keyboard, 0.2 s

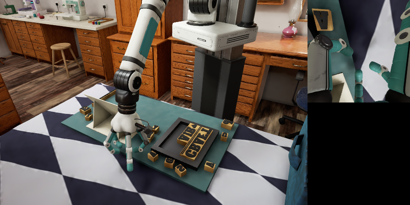R -115 526 547, -10 97 -22, -99 -7 10, 47, tips 0 -31 132, 111 -36 131, 18 25 133, -18 25 133, -113 -36 129. Base. Camera 567, -2 52 86, 100 4 0

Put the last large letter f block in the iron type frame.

> d12 s2
